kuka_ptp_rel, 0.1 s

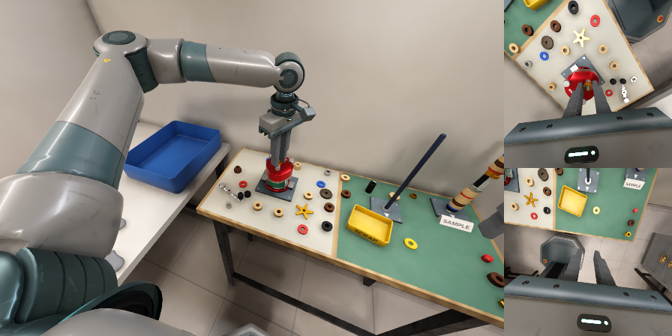R joints 120 52 -91 126 -61 98 71, 434 -246 1048, 0 0 -100, 8 -100 0, 29. L joints 108 36 -102 106 103 -84 -47, 585 167 927, 2 -1 -100, -91 42 -2, 23. Torso joints 587. Base. Camera 129 37 1319, 66 33 -67, 44 -90 0

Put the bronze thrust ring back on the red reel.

R: PTP_REL {A1 0.04, A2 0.00, A3 0.02, A4 0.06, A5 0.03, A6 0.00, A7 0.06}
L: PTP_REL {A1 -0.01, A2 0.11, A3 0.01, A4 0.24, A5 -0.06, A6 0.03, A7 0.14}
L: GRIP(0.0)
